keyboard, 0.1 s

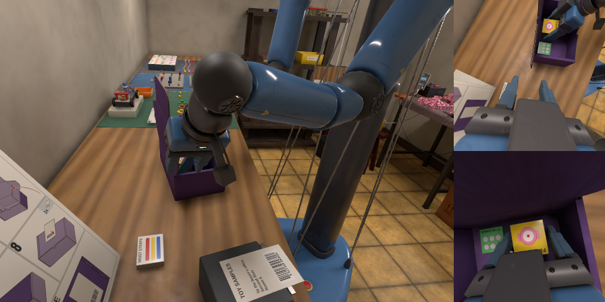R -113 417 669, -46 87 -19, -37 0 93, 74. L -63 271 429, -28 84 46, 92 10 38, 45. Base. Camera 441, 3 48 88, 100 -7 0

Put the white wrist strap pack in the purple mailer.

R> r22 L> a1 f2 s3 q3 l1 z5
